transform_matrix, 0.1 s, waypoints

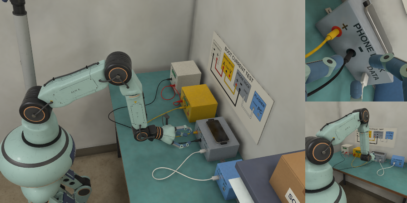R 627 -73 80, 94 -1 -35, 16 -87 47, 42, tips 0 -29 146, 25 14 146, -25 14 147. Base. Camera 220 -968 1119, 19 74 -65, 97 -23 2
matrix: 0.309 0.162 0.937 0.627 0.496 -0.868 -0.013 -0.073 0.812 0.469 -0.348 0.080; gripper: 0.042; thumb: 0.000 -0.029 0.146; index: 0.025 0.014 0.146; middle: -0.025 0.014 0.147
base: 0.000 0.000 0.000

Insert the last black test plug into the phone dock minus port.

matrix: 0.548 0.305 0.779 0.570 0.492 -0.870 -0.005 -0.072 0.677 0.386 -0.627 0.152; gripper: 0.041; middle: -0.024 0.014 0.147
